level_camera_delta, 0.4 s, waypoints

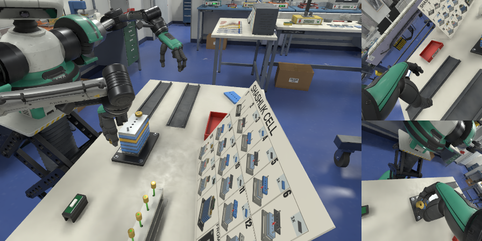R -187 366 472, 0 100 0, -51 0 86, 17, tips 15 32 124, 24 63 125, 6 64 125, -10 43 55, -22 42 51. L -40 313 913, 0 100 -1, -84 1 54, 77, tips 15 -1 124, 24 -93 126, 6 -93 125, -10 -40 66, -21 -39 60. Base. Camera 496, 0 54 84, 100 0 0

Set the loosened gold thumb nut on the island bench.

R489557464501549500485t500511497i499496499m500493497r500500500l501499501 L500500500500500500501t500500500m500500500r500500500l500500500 B500500500
